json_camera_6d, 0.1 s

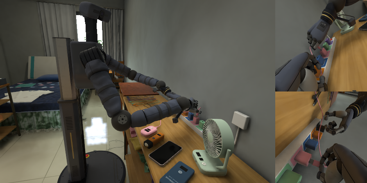R 375 122 834, 89 39 25, -14 -28 95, 0, tips 16 37 106, 19 52 107, 7 44 68, -10 41 60, -21 40 54. L 276 129 955, 22 97 -1, -63 15 76, 10, tips 18 -29 107, 18 -65 108, 6 -43 74, -10 -40 66, -21 -39 60. Base. Camera 442, 3 -96 -28
{"right": {"position": [0.375, 0.122, 0.834], "rotation": [-0.441, 0.876, 0.193, -0.139, -0.279, 0.950], "gripper": 0.000, "thumb": [0.016, 0.037, 0.106], "index": [0.019, 0.052, 0.107], "middle": [0.007, 0.044, 0.068], "ring": [-0.010, 0.041, 0.060], "little": [-0.021, 0.040, 0.054]}, "left": {"position": [0.276, 0.129, 0.955], "rotation": [-0.743, 0.165, -0.648, -0.630, 0.152, 0.761], "gripper": 0.010, "thumb": [0.018, -0.029, 0.107], "index": [0.018, -0.065, 0.108], "middle": [0.006, -0.043, 0.074], "ring": [-0.010, -0.040, 0.066], "little": [-0.021, -0.039, 0.060]}, "base": [0.000, 0.000, 0.000]}

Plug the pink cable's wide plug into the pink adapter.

{"right": {"position": [0.375, 0.126, 0.834], "rotation": [-0.446, 0.875, 0.190, -0.141, -0.278, 0.950], "gripper": 0.000, "thumb": [0.018, 0.043, 0.103], "index": [0.020, 0.046, 0.104], "middle": [0.007, 0.044, 0.068], "ring": [-0.010, 0.041, 0.060], "little": [-0.021, 0.040, 0.054]}, "left": {"position": [0.277, 0.129, 0.955], "rotation": [-0.743, 0.165, -0.648, -0.630, 0.151, 0.761], "gripper": 0.010, "thumb": [0.018, -0.030, 0.106], "index": [0.018, -0.065, 0.107], "middle": [0.006, -0.043, 0.074], "ring": [-0.010, -0.040, 0.066], "little": [-0.021, -0.039, 0.059]}, "base": [0.000, 0.000, 0.000]}
